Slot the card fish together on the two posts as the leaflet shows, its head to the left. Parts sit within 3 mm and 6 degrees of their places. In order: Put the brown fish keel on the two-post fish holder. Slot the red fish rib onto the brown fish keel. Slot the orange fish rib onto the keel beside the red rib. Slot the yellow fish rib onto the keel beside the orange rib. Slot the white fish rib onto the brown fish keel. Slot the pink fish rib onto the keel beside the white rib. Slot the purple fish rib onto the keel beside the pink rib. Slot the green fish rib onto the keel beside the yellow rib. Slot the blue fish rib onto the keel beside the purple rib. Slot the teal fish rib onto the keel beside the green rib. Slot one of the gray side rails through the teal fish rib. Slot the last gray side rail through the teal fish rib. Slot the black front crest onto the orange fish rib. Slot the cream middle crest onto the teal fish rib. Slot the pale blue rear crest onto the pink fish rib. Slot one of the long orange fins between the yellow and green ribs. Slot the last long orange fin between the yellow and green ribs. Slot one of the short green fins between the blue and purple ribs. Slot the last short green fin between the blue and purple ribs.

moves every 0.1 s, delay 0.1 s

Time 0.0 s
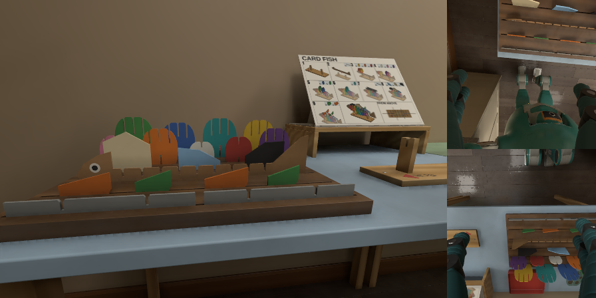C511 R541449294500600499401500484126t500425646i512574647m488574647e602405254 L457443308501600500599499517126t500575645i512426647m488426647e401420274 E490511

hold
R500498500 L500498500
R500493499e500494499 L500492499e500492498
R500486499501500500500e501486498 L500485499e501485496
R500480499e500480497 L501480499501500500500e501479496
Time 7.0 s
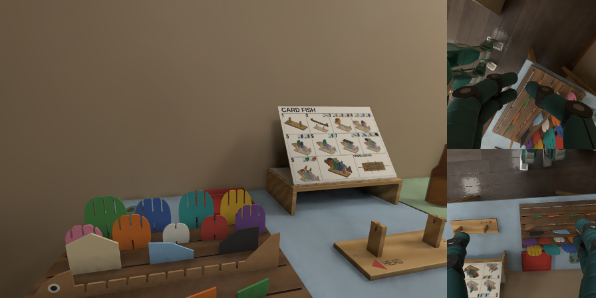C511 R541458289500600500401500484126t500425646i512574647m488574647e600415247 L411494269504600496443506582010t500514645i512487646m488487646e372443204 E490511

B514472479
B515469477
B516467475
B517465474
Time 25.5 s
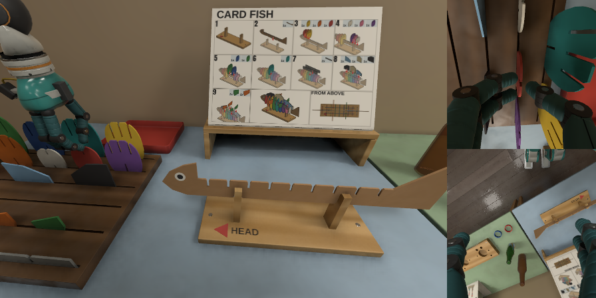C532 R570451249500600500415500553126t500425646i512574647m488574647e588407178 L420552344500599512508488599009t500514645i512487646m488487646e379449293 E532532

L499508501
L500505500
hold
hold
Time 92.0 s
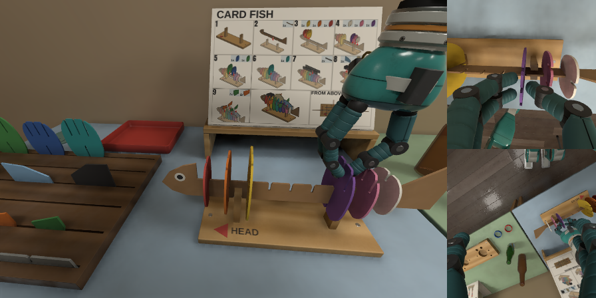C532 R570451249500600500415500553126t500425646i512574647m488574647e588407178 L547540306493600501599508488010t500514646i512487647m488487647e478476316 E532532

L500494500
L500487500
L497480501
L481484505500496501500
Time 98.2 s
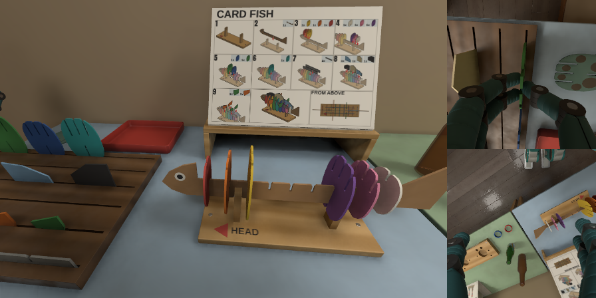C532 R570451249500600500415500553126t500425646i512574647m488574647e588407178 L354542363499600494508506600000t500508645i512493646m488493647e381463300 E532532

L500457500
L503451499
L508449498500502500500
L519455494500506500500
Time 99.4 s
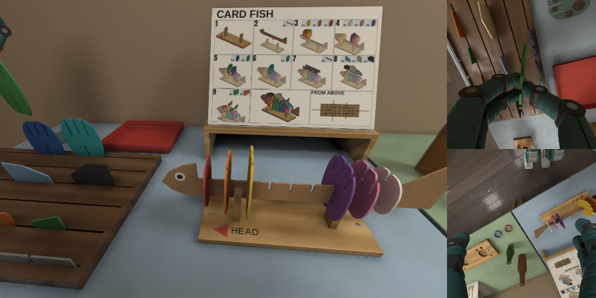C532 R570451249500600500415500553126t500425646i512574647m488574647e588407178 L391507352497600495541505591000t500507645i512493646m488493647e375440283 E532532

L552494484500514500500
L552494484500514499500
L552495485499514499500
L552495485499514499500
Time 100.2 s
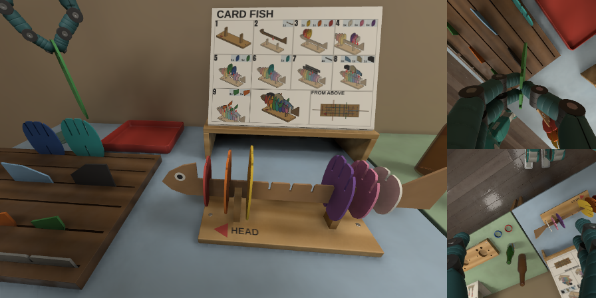C532 R570451249500600500415500553126t500425646i512574647m488574647e588407178 L440502337495600497578506563000t500507645i512493646m488493647e383446297 E532532

L552494484499515499500
L552497483499514500500
L552496484500514500500
L552497484500514499500
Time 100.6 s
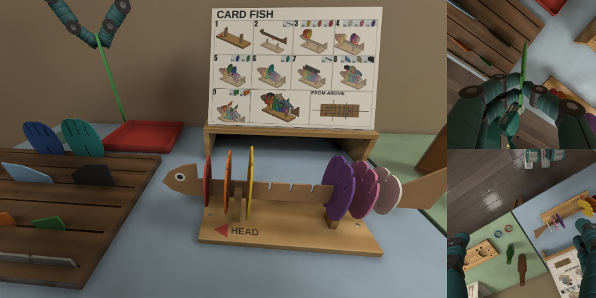C532 R570451249500600500415500553126t500425646i512574647m488574647e588407178 L463500329494600498590506544000t500507645i512493646m488493647e398452311 E532532

L552498483500514499500
L551498483500514500500
L551499483500514500500
L551499482500514500500e551500514
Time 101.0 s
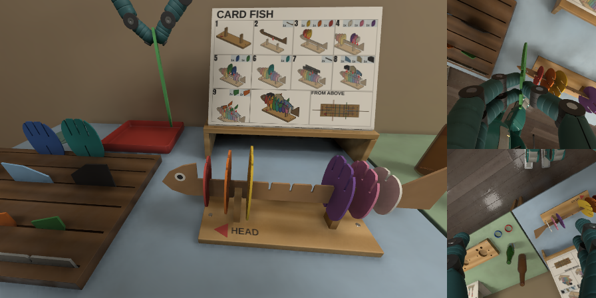C532 R570451249500600500415500553126t500425646i512574647m488574647e588407178 L486499322494600499597506523000t500507645i512493646m488493647e419455322 E532532

L552500481500515499500e551491508
L552500482500515499500e551491505
L551502482500514500500
L545511484500512500500
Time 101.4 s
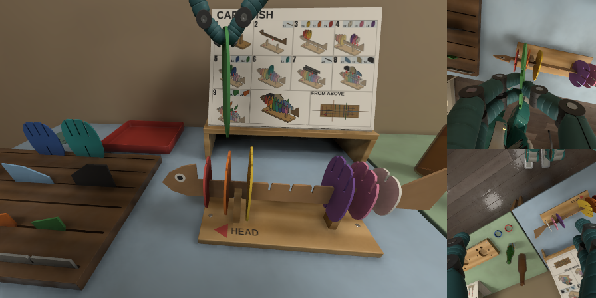C532 R570451249500600500415500553126t500425646i512574647m488574647e587407178 L506499315494600500600506503000t500507645i512493646m488493647e437453324 E532532

L535525488500510499500
L521534492499506499500
L508532497
L501525500
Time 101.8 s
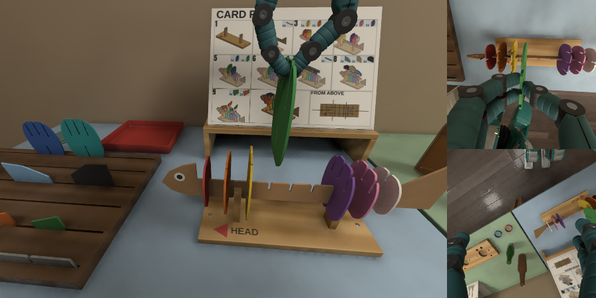C532 R570451249500600500415500553126t500425646i512574647m488574647e588407178 L522510309493600500599507488000t500507645i512493646m488493647e453460324 E532532

L499518500
L499510500
hold
L500501500
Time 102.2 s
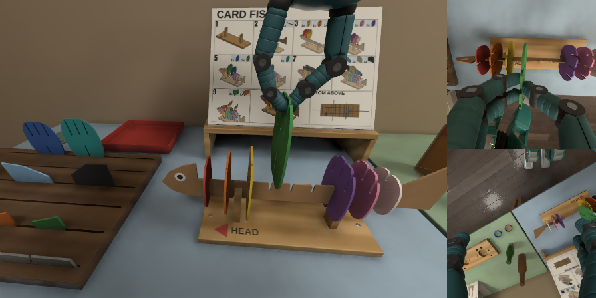C532 R570451249500600500415500553126t500425646i512574647m488574647e588407178 L522517309494600501599506489000t500507645i512493646m488493647e453463325 E532532

hold
hold
hold
L500504499501501501500
L499509499502502502500
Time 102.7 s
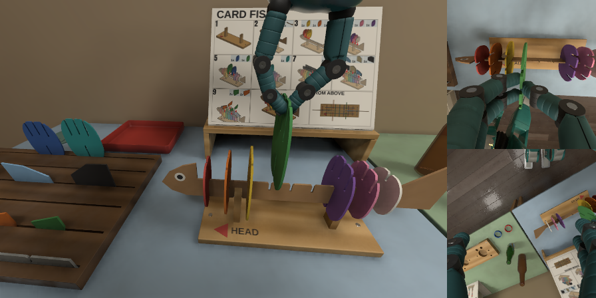C532 R570451249500600500415500553126t500425646i512574647m488574647e588407178 L522517309494600501599506489000t500507645i512493646m488493647e453463325 E532532

L499512499
L500513499
L500518500
L500521500
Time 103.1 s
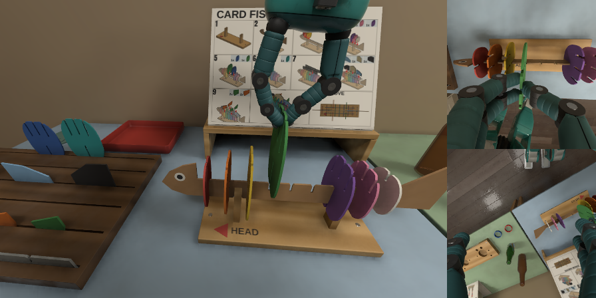C532 R570451249500600500415500553126t500425646i512574647m488574647e588407178 L522523309492600502599508487000t500507645i512493646m488493647e454466325 E532532

L500521500
L500518500
L500515500
L500513499
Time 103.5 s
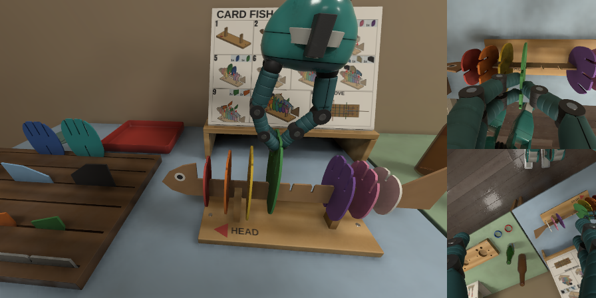C532 R570451249500600500415500553126t500425646i512574647m488574647e588407178 L522531309492600502599508487000t500507645i512493646m488493647e454470325 E532532

L500511499
L500509500
L500505500
hold
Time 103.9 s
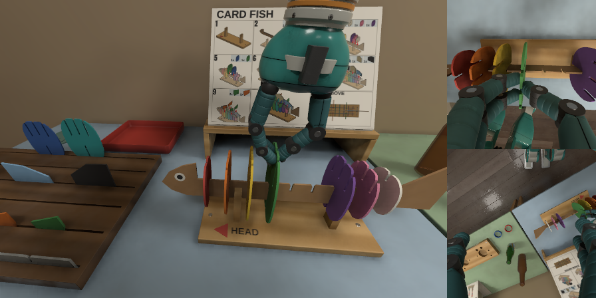C532 R570451249500600500415500553126t500425646i512574647m488574647e588407178 L522536309492600503599508487000t500507645i512493646m488493647e454473324 E532532

hold
Lt500489495i500509496m500509496
Lt500496499i500503499m500503499
Lt500501500i500499500m500499500
Lt500502500i500498500m500498500
Lt500503500i500497500m500497500
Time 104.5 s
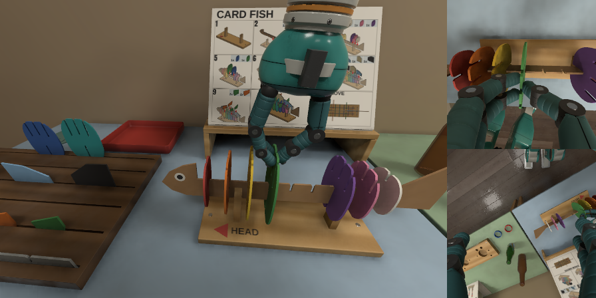C532 R570451249500600500415500553126t500425646i512574647m488574647e588407178 L522536308492600503599508487002t500510646i512491647m488491647e454473325 E532532

Lt500504500i500496500m500496500
hold
hold
Lt500502500
hold
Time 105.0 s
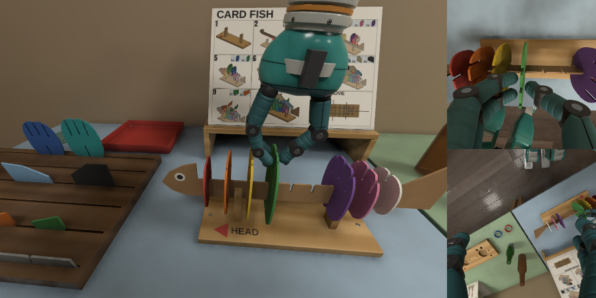C532 R570451249500600500415500553126t500425646i512574647m488574647e588407178 L522536308492600503599508487009t500514646i512487647m488487647e454473325 E532532

hold
L500499500
L500498500
L500497500
L500494500
L500486500
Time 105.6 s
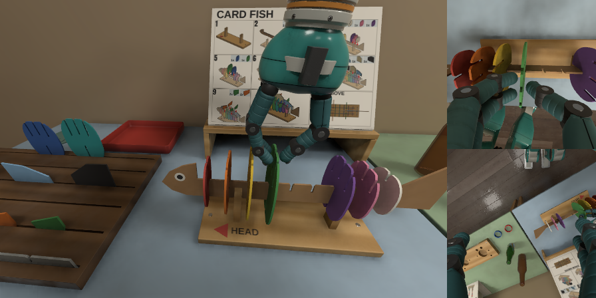C532 R570451249500600500415500553126t500425646i512574647m488574647e588407178 L522535308492600502599508487010t500514646i512487647m488487647e454472325 E532532

L496479501500498500500
L480484508500493500500
L462493515500487500500
L451498518500484500500
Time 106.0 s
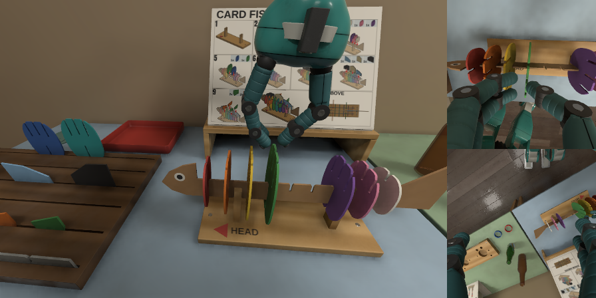C532 R570451249500600500415500553126t500425646i512574647m488574647e588407178 L516529311492600502600508494010t500514646i512487647m488487647e444468326 E532532

L449499519500483500500e446491497
L449501519500483500500e446490493
L449501519500483500500
L449501519499483500500
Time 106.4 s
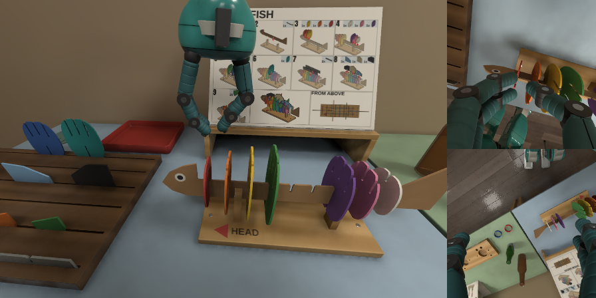C532 R570451249500600500415500553126t500425646i512574647m488574647e588407178 L496528318493600501598507517010t500514646i512487647m488487647e426465324 E532532

L449501519499483500500
L449502519500483500500
L449502519500484500500
L449502519500484500500
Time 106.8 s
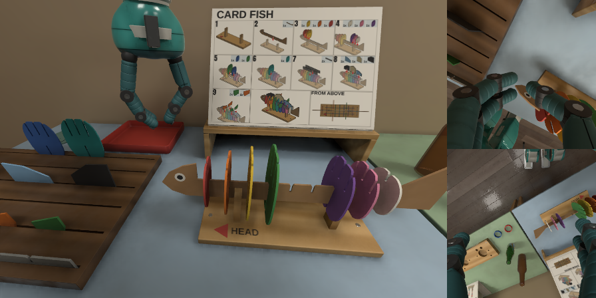C532 R570451249500600500415500553126t500425646i512574647m488574647e588407178 L473529327494600498590507542010t500514646i512487647m488487647e404461316 E532532

L449503519500483500500
L449503519500483500500
L450503520500483500500
L450504520500483501500
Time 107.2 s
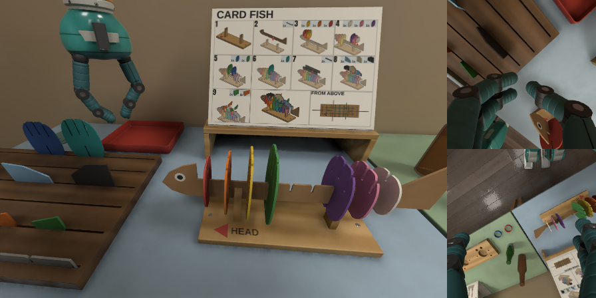C532 R570451249500600500415500553126t500425646i512574647m488574647e588407178 L451530335495600496577506564010t500514646i512487647m488487647e388455305 E532532

L449505519500483501500
L449504519501483500500
L449504519501483500500
L449504519500483500500
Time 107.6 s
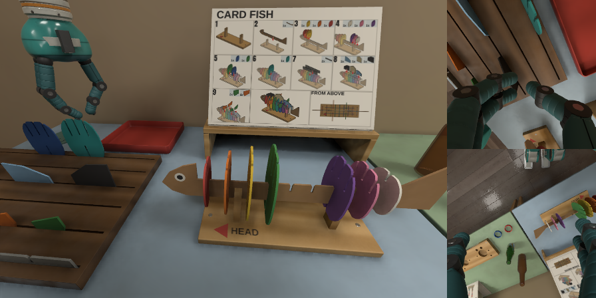C532 R570451249500600500415500553126t500425646i512574647m488574647e588407178 L425532345496600495555506583010t500514646i512487647m488487647e380449295 E532532

L449504519500483500500
L449504520501483500500
L449505520501483500500
L449505519500483500500
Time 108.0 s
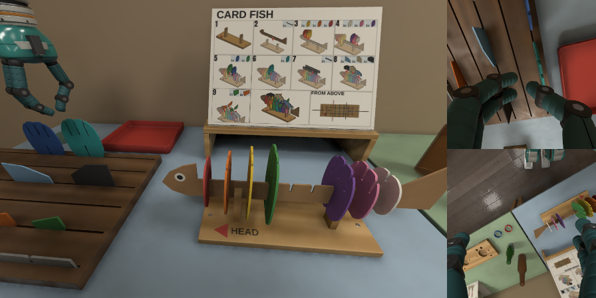C532 R570451249500600500415500553126t500425646i512574647m488574647e588407178 L405534353498600495534506594010t500514646i512487647m488487647e378448292 E532532

L451505518500484500500
L462509514501488500500
L475514509501492501500
L488514505500496501500
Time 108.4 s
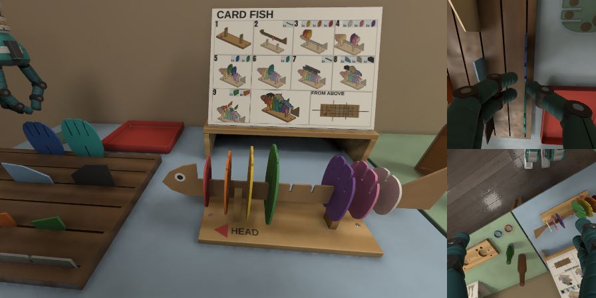C532 R570451249500600500415500553126t500425646i512574647m488574647e588407178 L384537361500600495511505599010t500514646i512487647m488487647e379453295 E532532

L496511502
L500507500
hold
hold
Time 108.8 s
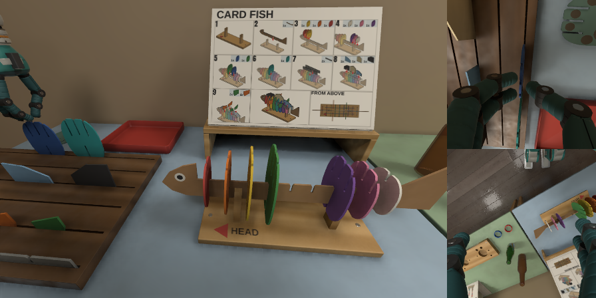C532 R570451249500600500415500553126t500425646i512574647m488574647e588407178 L382541362499600494508506599010t500514646i512487647m488487647e379455296 E532532

hold
L500507499500499500500
L500513498
L500513499e502501503
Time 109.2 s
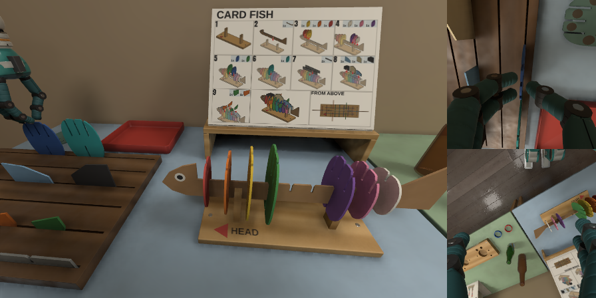C532 R570451249500600500415500553126t500425646i512574647m488574647e588407178 L382544361499600494508506600010t500514646i512487647m488487647e379455296 E532532

L501509500
L501505500
hold
hold
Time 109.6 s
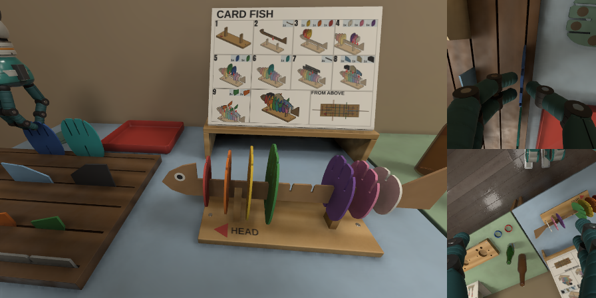C532 R570451249500600500415500553126t500425646i512574647m488574647e588407178 L382547361499600494508506600010t500514646i512487647m488487647e380456297 E532532

hold
Lt500495500i500505500m500506500
Lt500494500
Lt500494500i500505500m500507500
Lt500494499i500506499m500505499
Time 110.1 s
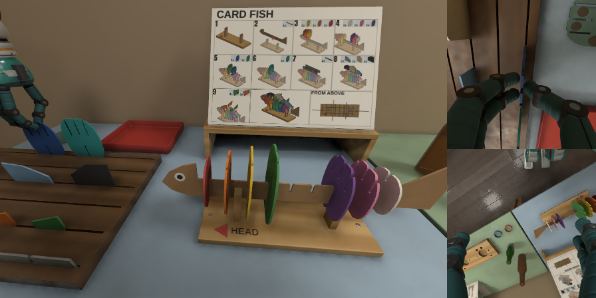C532 R570451249500600500415500553126t500425646i512574647m488574647e588407178 L382547361499600494508506600002t500510646i512491647m488491647e380456297 E532532

Lt500496498i500503499m500504498
Lt500491495i500506497m500508496
Lt500486492i500510495m500512494
Lt500485492i500510495m500512494
Li500511495m500512494
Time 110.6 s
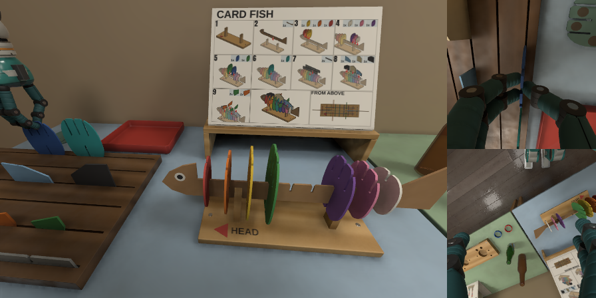C532 R570451249500600500415500553126t500425646i512574647m488574647e588407178 L382547361499600494508506600000t500508645i512493646m488493647e380456297 E532532

Lt500486493
L500498501
L500489501
L500477500
L500464500
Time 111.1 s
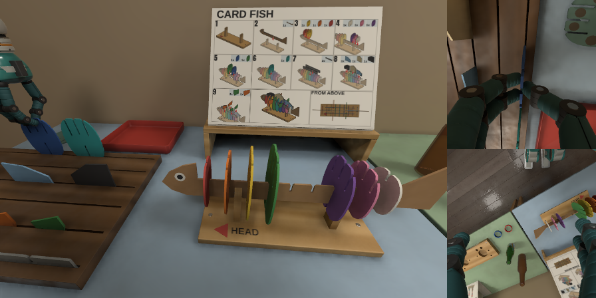C532 R570451249500600500415500553126t500425646i512574647m488574647e588407178 L382544361499600494508506600000t500508645i512493646m488493647e380455297 E532532

L502455500
L508452497500502500500
L516454494500505500500
L530466490500509500500
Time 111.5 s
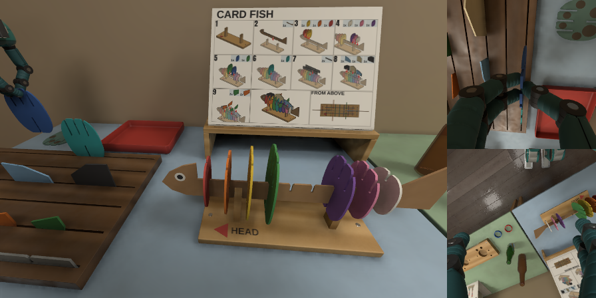C532 R570451249500600500415500553126t500425646i512574647m488574647e588407178 L384524360499600495510505599000t500508645i512493646m488493647e378448292 E532532

L542479486500513500500
L548487484499514500500
L550491484499515499500
L551493483499515499500
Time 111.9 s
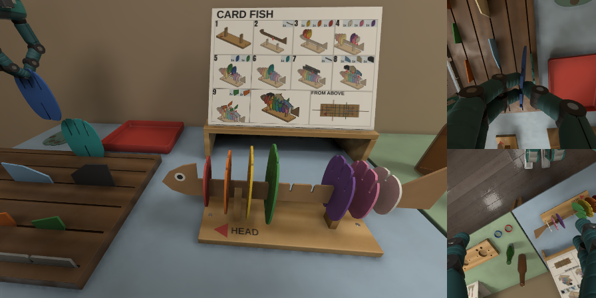C532 R570451249500600500415500553126t500425646i512574647m488574647e588407178 L403515354498600495529505596000t500508645i512493646m488493647e377444288 E532532

L550493483499515500500
L550493483500515500500
L550494483500514499500
L550493483499514499500
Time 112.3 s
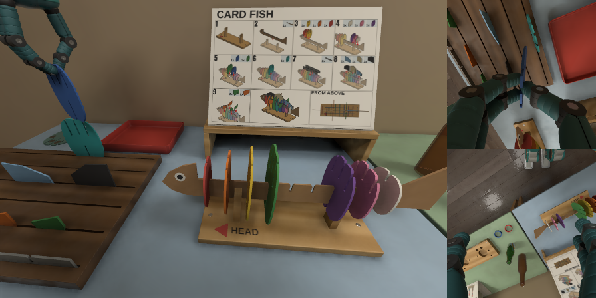C532 R570451249500600500415500553126t500425646i512574647m488574647e588407178 L425512346497600496550505587000t500508645i512493646m488493647e379445291 E532532

L550493484499515500500
L550494484500515500500e518507523
L550494483500515500500
L550494483500515500500
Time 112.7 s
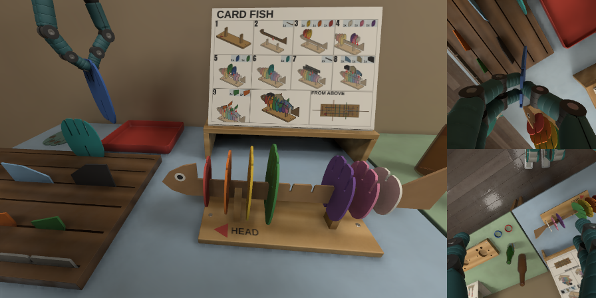C532 R570451249500600500415500553126t500425646i512574647m488574647e588407178 L450509338495600497570505571000t500508645i512493646m488493646e388450303 E532532

L550496483499515499500
L550496483499515499500
L550496483500514500500
L551496483500514500500
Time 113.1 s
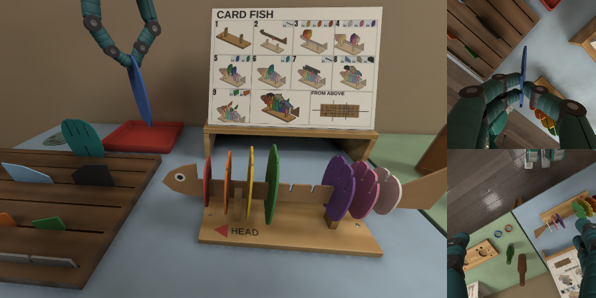C532 R570451249500600500415500553126t500425646i512574647m488574647e588407178 L470507331495600497583506556000t500508645i512493646m488493646e398453312 E532532

L551497483500515499500
L550498483499515499500
L550499484500515500500e550503515
L550499484500515500500e552501511
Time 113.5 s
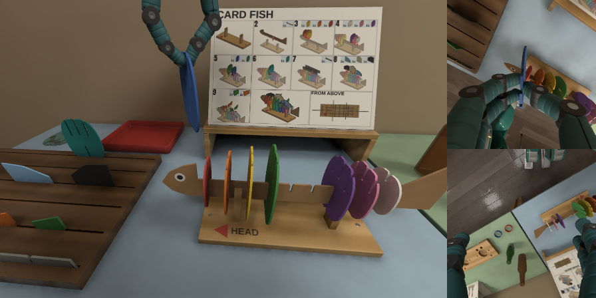C532 R570451249500600500415500553126t500425646i512574647m488574647e588407178 L495506323494600498594506533000t500508645i512493646m488494646e424457323 E532532

L551499483500515500500
L551500483500515499500
L550501483500515499500
L550500483500515499500
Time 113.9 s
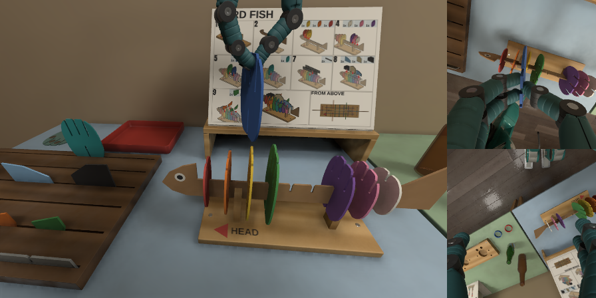C532 R570451249500600500415500553126t500425646i512574647m488574647e588407178 L517506315494600499599506510000t500508645i512493646m488494646e447459325 E532532

L550502483500514500500
L545512485500513500500
L537523487500511499500
L522528493501506499500
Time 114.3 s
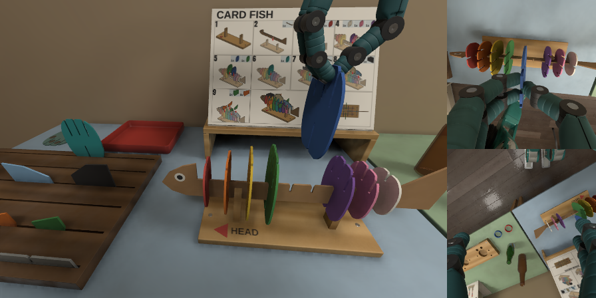C532 R570451249500600500415500553126t500425646i512574647m488574647e587407178 L537511308493600500599507490000t500508645i512493646m488494646e467462321 E532532

L508527497500502499500
L501521499500501499500
L499514500
L499506500
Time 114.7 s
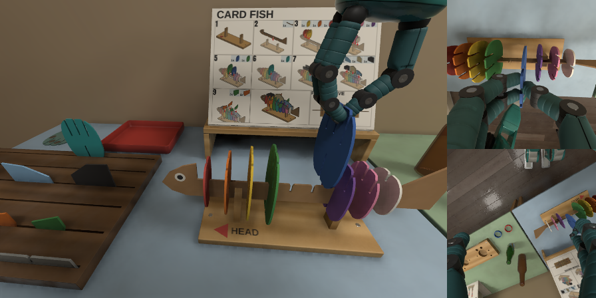C532 R570451249500600500415500553126t500425646i512574647m488574647e588407178 L539520307494600501599506488000t500508645i512493646m488494646e469466320 E532532

hold
hold
L500506500501500501500
L499511500502501502500
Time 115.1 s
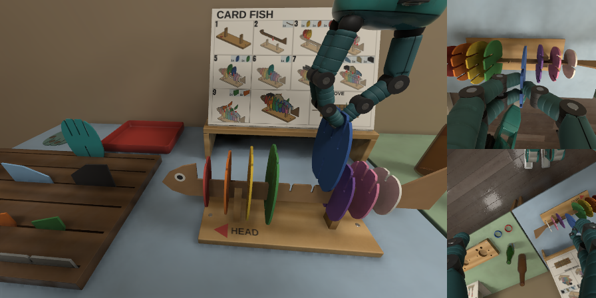C532 R570451249500600500415500553126t500425646i512574647m488574647e588407178 L539521307494600501599506488000t500508645i512493646m488494646e469467321 E532532

L499515500
L500517499
L500521499
L500522500
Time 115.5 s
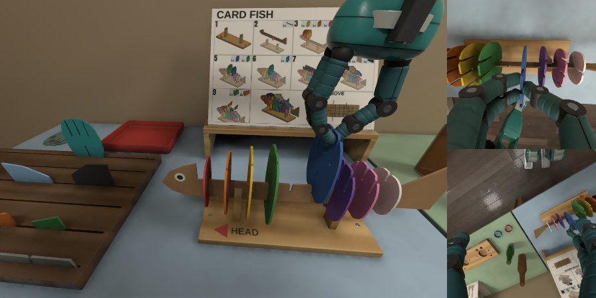C532 R570451249500600500415500553126t500425646i512574647m488574647e588407178 L539529307492600503599508487000t500508645i512493646m488494646e470471320 E532532

L500519500
L500515500
L500513500
L500510500
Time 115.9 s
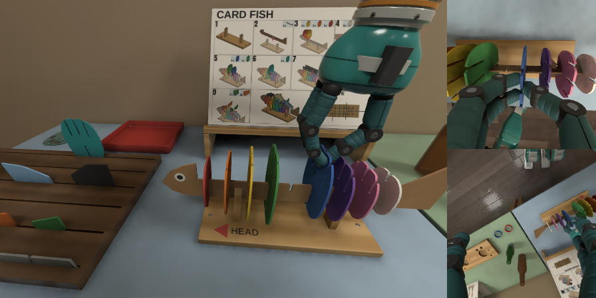C532 R570451249500600500415500553126t500425646i512574647m488574647e588407178 L539536307492600503599508487000t500508645i512493646m488494646e470474320 E532532

L500506499
hold
hold
hold
Lt500493497i500506498m500506498
